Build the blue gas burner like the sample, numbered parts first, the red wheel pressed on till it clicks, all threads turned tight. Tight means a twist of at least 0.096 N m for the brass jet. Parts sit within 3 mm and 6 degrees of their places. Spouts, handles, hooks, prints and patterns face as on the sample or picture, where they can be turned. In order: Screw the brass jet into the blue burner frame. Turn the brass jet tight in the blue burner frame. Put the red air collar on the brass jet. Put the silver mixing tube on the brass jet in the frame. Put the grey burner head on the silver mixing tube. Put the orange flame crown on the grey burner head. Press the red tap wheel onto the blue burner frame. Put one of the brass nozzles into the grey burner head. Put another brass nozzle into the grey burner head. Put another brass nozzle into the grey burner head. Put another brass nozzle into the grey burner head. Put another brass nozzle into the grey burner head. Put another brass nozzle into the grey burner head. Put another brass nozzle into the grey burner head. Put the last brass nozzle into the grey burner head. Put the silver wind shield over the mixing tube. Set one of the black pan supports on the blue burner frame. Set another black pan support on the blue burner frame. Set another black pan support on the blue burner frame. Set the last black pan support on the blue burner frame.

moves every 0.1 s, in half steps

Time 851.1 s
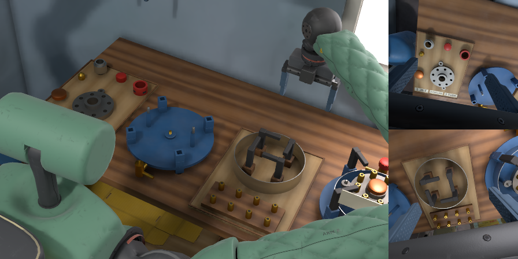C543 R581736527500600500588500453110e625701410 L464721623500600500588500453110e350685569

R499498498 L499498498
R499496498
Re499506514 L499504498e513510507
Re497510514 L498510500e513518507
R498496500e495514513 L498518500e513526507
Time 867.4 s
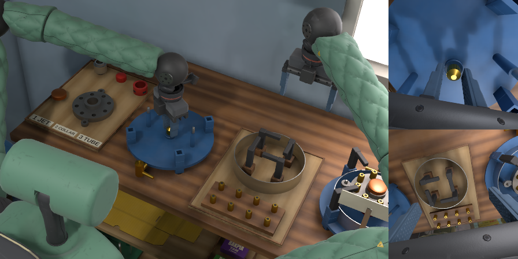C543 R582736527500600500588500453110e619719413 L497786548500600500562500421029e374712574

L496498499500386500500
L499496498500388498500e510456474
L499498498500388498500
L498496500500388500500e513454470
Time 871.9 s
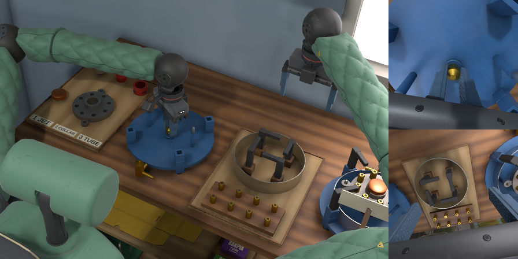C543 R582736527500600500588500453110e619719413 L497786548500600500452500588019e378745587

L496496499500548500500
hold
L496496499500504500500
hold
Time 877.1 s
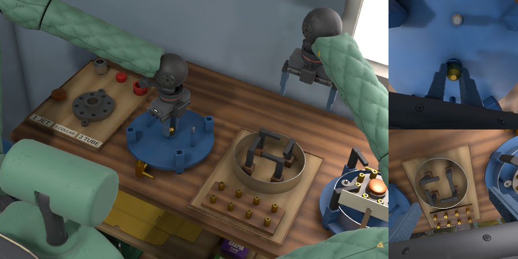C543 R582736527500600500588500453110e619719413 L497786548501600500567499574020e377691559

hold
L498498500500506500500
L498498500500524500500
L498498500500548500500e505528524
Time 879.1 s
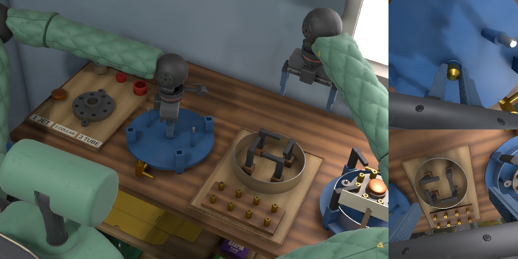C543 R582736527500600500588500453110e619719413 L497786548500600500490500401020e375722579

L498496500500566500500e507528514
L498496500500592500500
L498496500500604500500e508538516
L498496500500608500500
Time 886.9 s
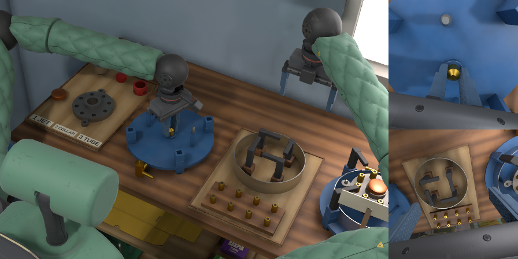C543 R582736527500600500588500453110e619719413 L497787548500600500420500440019e376730582

L498496500500602500500
L498496500500592498500e507534512
L498496500500578498500
L498496500500564500500
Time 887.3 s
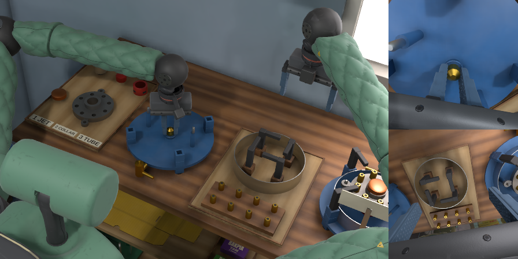C543 R582736527500600500588500453110e619719413 L497787548500600500400500500019e376736584

L498496500500554500500e506520508
L498496500500550500500
L498496500500550500500
L498496500500552500500
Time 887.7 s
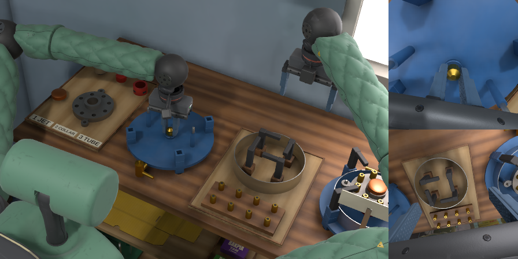C543 R582736527500600500588500453110e619719413 L497787548500600500407500537019e377740586

L498496500500550500500e507516506
L498498500500494500500
hold
hold
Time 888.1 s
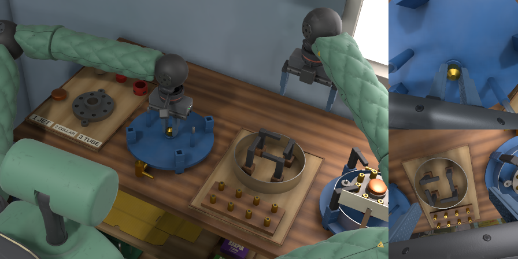C543 R582736527500600500588500453110e619719413 L497787548500600500408500539019e377740586

hold
hold
L498498500500498500510
hold
hold
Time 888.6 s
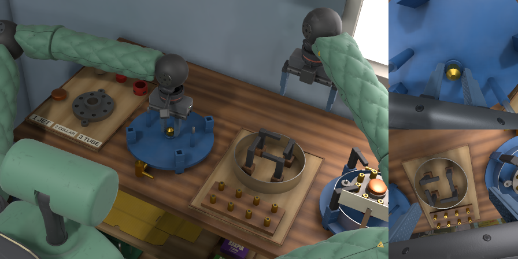C543 R582736527500600500588500453110e619719413 L497787548500600500408500539029e377740586

hold
L497494497
L497480497
L498462500500498500535
L495444505500490500500
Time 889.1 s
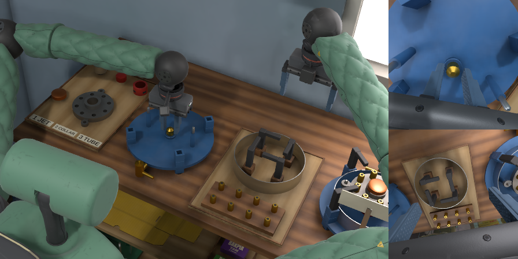C543 R582736527500600500588500453110e619719413 L497783548500600500407500538029e377739585

L491432512500480500500
L482432531500470498500e480476489
L474438549500464498500e468480488
L465454560500462500500e462486489
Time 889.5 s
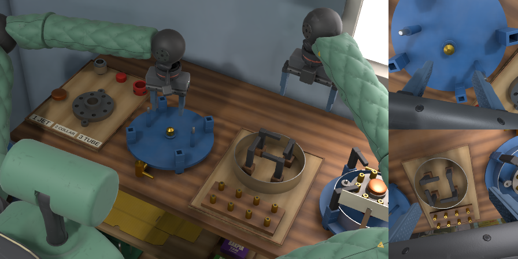C543 R582736527500600500588500453110e619719413 L494770554500600500402500519064e372733583

L467470562500464500500
L466482566500462500500
L466490564500462500500
L466496566500462500500e470506495
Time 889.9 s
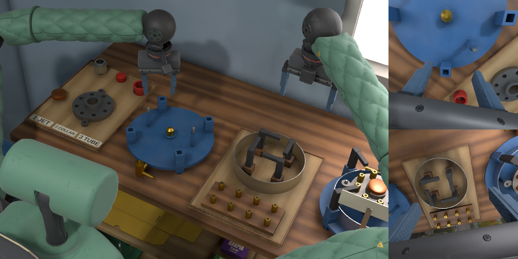C543 R582736527500600500588500453110e619719413 L487766568500600500400500491064e364733581

L466502564502462500500
L467506562502462500500
L467510562500462500500
L467516562500464500500
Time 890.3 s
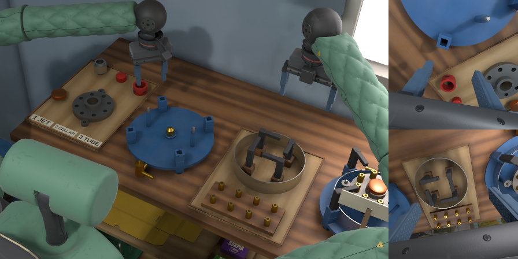C543 R582736527500600500588500453110e619719413 L481767582500600500407500464064e357734580

L466520564500462500500e478516499
L469528562500462500500e480516499
L469534562502462500500e482518500
L471544555502466500500
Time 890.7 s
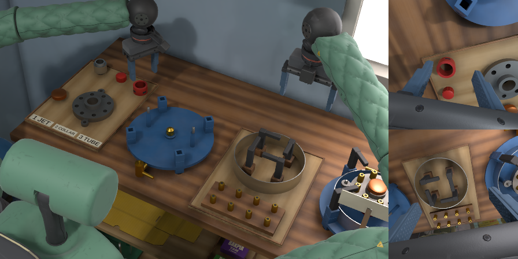C543 R581736527500600500588500453110e619719413 L474774596500600500421500439064e350737579

L475546543502472500500
L485540527500480500500
L493530511500486500500
L498516501
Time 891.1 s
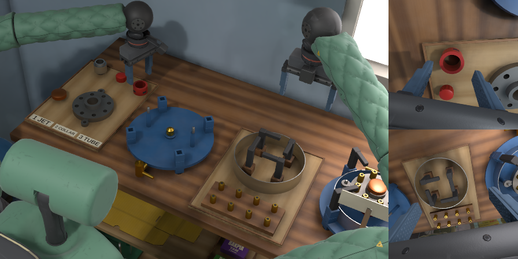C543 R581736527500600500588500453110e619719413 L471783602500600500432500427064e348742580

hold
hold
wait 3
L500496498
hold
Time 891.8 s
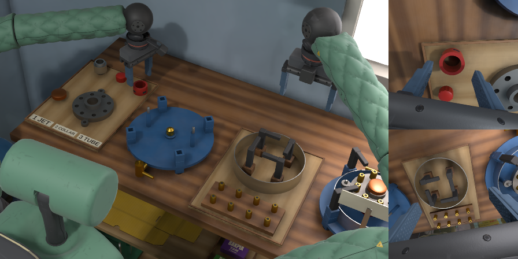C543 R581736527500600500588500453110e619719413 L471783602500600500432500427064e348742580

hold
hold
L500508498
L500522498
L500536500
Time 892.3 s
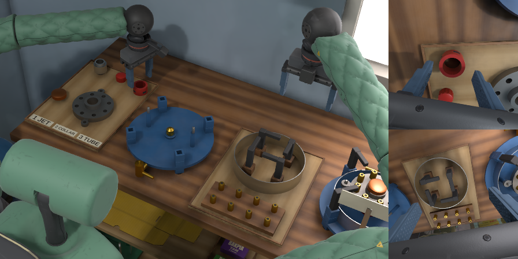C543 R581736527500600500588500453110e619719413 L471786602500600500432500427064e348743580

L500540500e504518507
L500532500e505512505
L500518498
L499508498
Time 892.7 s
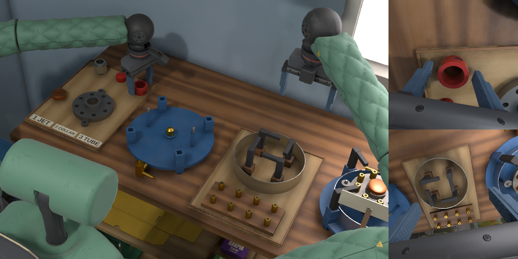C543 R581736527500600500588500453110e619719413 L472793603500600500432500427064e348745581

hold
hold
L499498498500500498460
L500498498500500498460
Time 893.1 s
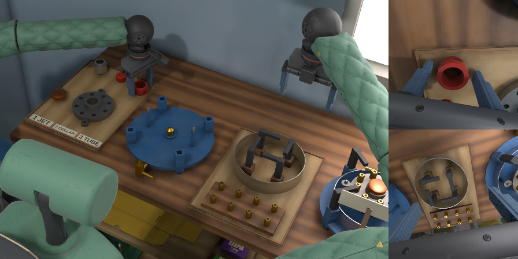C543 R581736527500600500588500453110e619719413 L472793602500600500432500427064e347746580

L498496500500500500460
L498496500500500500460
L498496500500500500490
L499496498500500500490
L500494498500500500490
